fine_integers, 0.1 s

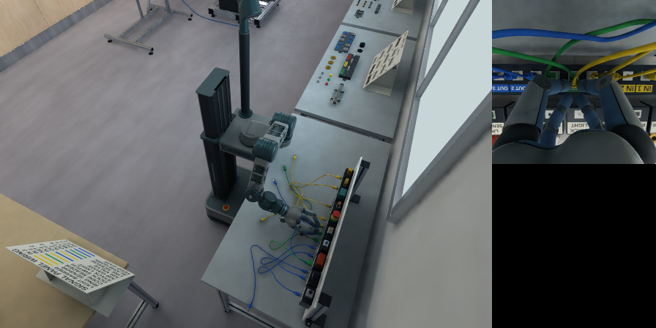R 548 -376 91, 95 0 -31, 22 71 67, 17, tips 0 -20 157, 19 0 157, 0 16 155, -16 0 155. Base. Camera 497 -1027 1385, -25 54 -81, 91 41 -1
54802,-37550,9108,7320,17721,5276,1705,0,-2022,15691,1946,0,15704,0,1583,15524,-1581,0,15523,0,0,0

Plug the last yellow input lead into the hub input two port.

54879,-37620,8899,7327,17718,5279,2365,0,-2222,15691,2146,0,15704,0,2183,15724,-2181,0,15723,-9,0,0
